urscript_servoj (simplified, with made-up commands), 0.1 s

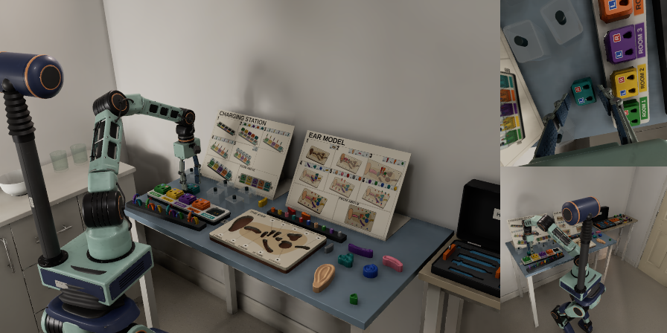R joints -32 44 -40 84 30 63 89, 590 58 45, 0 0 -100, -97 24 0, 62. Torso joints 289. Base. Camera -1003 -1048 935, 81 42 -40, 44 -90 -5
servoj([-0.5552, 0.7659, -0.7062, 1.4634, 0.5268, 1.1077, 1.5603])
rq_move(140)
set_torso([0.289])
set_base([0.000, 0.000, 0.0000])

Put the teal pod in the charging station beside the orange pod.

servoj([-0.5514, 0.7787, -0.6963, 1.4772, 0.5362, 1.0792, 1.5534])
